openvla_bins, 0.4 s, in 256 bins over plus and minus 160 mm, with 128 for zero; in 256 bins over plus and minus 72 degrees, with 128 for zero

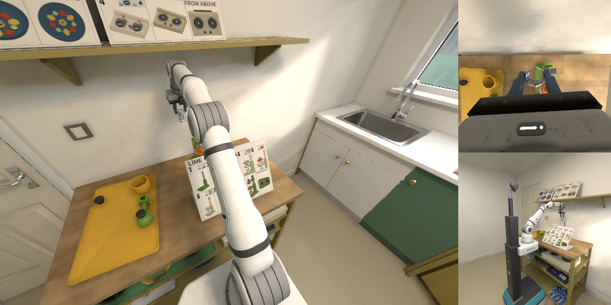R -255 -221 823, -20 51 84, 85 -33 40, 40. Base. Camera 726, 0 -78 -63

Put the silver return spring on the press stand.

151 119 140 127 128 128 84 128 128 128
